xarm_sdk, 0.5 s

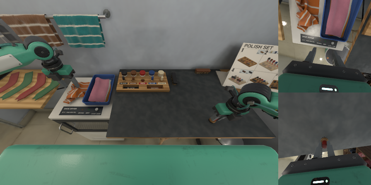R 324 -410 916, -1 0 -100, 1 -100 0, 16. L 477 381 1010, 0 0 -100, 0 -100 0, 58. Base. Head 0 52. Camera 127 0 1392, 62 0 -79, 0 -100 0
right.set_servo_cartesian([324.3, -410.0, 915.6, -180.0, 0.4, 0.3])
right.set_gripper_position(126)
left.set_servo_cartesian([476.9, 381.0, 1009.6, -179.7, 0.0, 0.1])
left.set_gripper_position(445)
base.move(0.0, 0.0, 0.0)
head.move(0.1, 51.9)

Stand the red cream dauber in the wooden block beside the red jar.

right.set_servo_cartesian([373.1, -334.0, 921.1, -180.0, 0.4, 0.4])
right.set_gripper_position(72)
left.set_servo_cartesian([477.5, 381.0, 1009.3, -179.8, 0.1, 0.1])
